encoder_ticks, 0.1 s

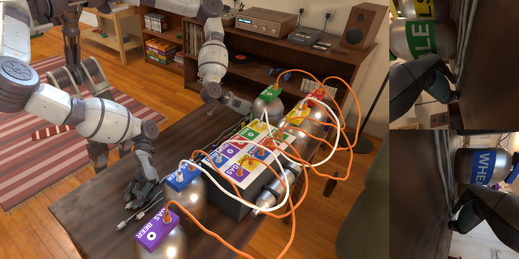R joints 102 31 -126 95 22 -98 74, 718 -306 21, -1 -84 -54, 100 -5 7, 13, tips 22 34 153, 23 80 155, 9 54 93. L joints 95 46 -114 93 7 -85 62, 748 434 21, 6 84 -55, -100 2 -7, 12, tips 22 -35 153, 23 -81 155, 8 -54 93. Torso joints 480. Base. Camera 1249 -584 781, -51 59 -63, 76 65 -1
3204,2404,619,3128,2295,937,2887,13,22,34,153,23,80,155,9,54,93,3123,2574,751,3108,2129,1081,2749,12,22,-35,153,23,-81,155,8,-54,93,480,0,0,2048

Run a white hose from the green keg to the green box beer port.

3194,2400,620,3117,2290,943,2890,10,22,35,153,24,77,154,9,54,92,3114,2569,752,3096,2125,1086,2754,0,23,-50,149,25,-66,151,8,-54,90,480,0,0,2048
